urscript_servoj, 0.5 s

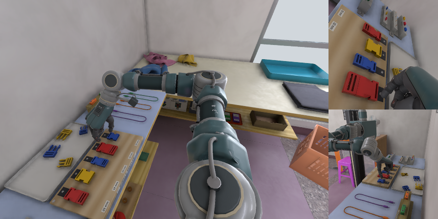R joints 77 77 -79 99 118 -68 -71, 480 -296 59, 13 -3 -99, 10 99 -1, 25, tips 15 19 125, 15 75 126, 6 43 74, -10 40 66, -21 39 60. Torso joints 578. Camera 92 -80 509, 36 -67 -65, -88 -47 0
servoj([1.3479, 1.3496, -1.3715, 1.7358, 2.0514, -1.1832, -1.2407])
rq_move(188)
set_thumb([0.015, 0.019, 0.125])
set_index([0.015, 0.075, 0.126])
set_middle([0.006, 0.043, 0.074])
set_ring([-0.010, 0.040, 0.066])
set_little([-0.021, 0.039, 0.060])
set_torso([0.578])

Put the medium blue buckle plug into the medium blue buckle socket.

servoj([1.4216, 1.1003, -1.4370, 1.4345, 1.9030, -1.0156, -0.7276])
rq_move(186)
set_index([0.015, 0.076, 0.126])
